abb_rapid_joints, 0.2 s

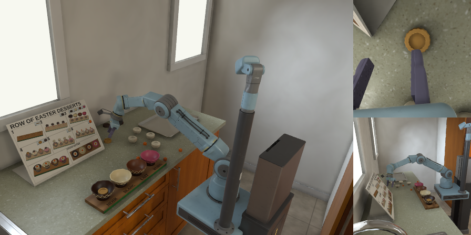R joints -15 54 -16 59 20 68 93, 761 153 76, 23 35 -91, 83 -55 -1, 53. Torso joints 511. Base. Camera -422 1034 884, 56 -71 -43, -76 -64 7
MoveAbsJ [-14.6,54.0,-16.4,58.7,20.3,67.7,93.4], vmax, fine, tool0;
g_MoveTo 53.0;
Set_torso [510.9];
Set_base [0.0,0.0,0.0];

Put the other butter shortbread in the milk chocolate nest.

MoveAbsJ [-14.5,54.8,-16.2,58.9,21.1,66.1,93.2], vmax, fine, tool0;
Set_base [0.0,0.1,0.0];
